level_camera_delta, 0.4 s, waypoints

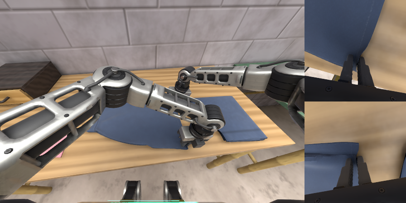R 126 462 390, -14 99 -1, 98 14 12, 11. L 146 463 164, -14 99 -1, 98 14 12, 11. Base. Head 0 48. Camera 1278, 0 74 67, 100 0 0

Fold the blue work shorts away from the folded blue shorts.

R496504500499499505496 L494502498499500505496 B501500500
